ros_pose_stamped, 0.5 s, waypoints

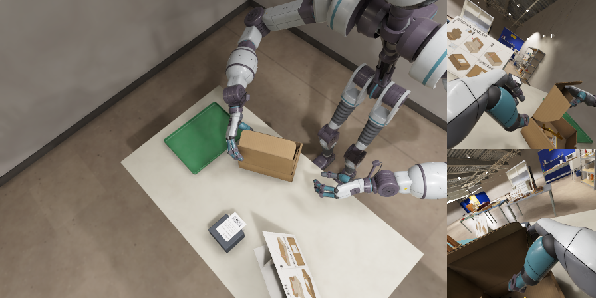R 637 -175 974, -4 83 -56, 100 4 -2, 100, tips 21 -3 153, 30 118 154, 6 118 155. L 512 136 941, 16 -90 -40, -98 -10 -16, 34, tips 21 -31 153, 30 -86 155, 6 -85 154. Base. Camera 1093 351 2291, -25 -41 -88, -74 67 -10
right_pose: {position: {x: 0.6365, y: -0.1754, z: 0.9740}, orientation: {x: -0.616, y: -0.634, z: -0.318, w: 0.343}}
right_gripper: {position: 0.1001}
right_thumb: {thumb_x: 0.0211, thumb_y: -0.0026, thumb_z: 0.1533}
right_index: {index_x: 0.0301, index_y: 0.1182, index_z: 0.1545}
right_middle: {middle_x: 0.0060, middle_y: 0.1178, middle_z: 0.1549}
left_pose: {position: {x: 0.5117, y: 0.1358, z: 0.9409}, orientation: {x: 0.591, y: -0.591, z: 0.449, w: 0.317}}
left_gripper: {position: 0.0343}
left_thumb: {thumb_x: 0.0214, thumb_y: -0.0305, thumb_z: 0.1532}
left_index: {index_x: 0.0297, index_y: -0.0856, index_z: 0.1547}
left_middle: {middle_x: 0.0059, middle_y: -0.0849, middle_z: 0.1545}
base: {forward: 0.0000, left: 0.0000, turn_left: 0.000}

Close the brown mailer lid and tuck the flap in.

right_pose: {position: {x: 0.6309, y: -0.1767, z: 0.9737}, orientation: {x: -0.616, y: -0.634, z: -0.318, w: 0.343}}
right_gripper: {position: 0.1002}
right_thumb: {thumb_x: 0.0215, thumb_y: -0.0022, thumb_z: 0.1533}
right_index: {index_x: 0.0301, index_y: 0.1184, index_z: 0.1544}
right_middle: {middle_x: 0.0061, middle_y: 0.1176, middle_z: 0.1549}
left_pose: {position: {x: 0.4299, y: 0.0485, z: 0.9341}, orientation: {x: 0.632, y: -0.544, z: 0.470, w: 0.290}}
left_gripper: {position: 0.0346}
left_thumb: {thumb_x: 0.0215, thumb_y: -0.0301, thumb_z: 0.1530}
left_middle: {middle_x: 0.0059, middle_y: -0.0848, middle_z: 0.1545}
base: {forward: 0.0000, left: 0.0001, turn_left: 0.000}
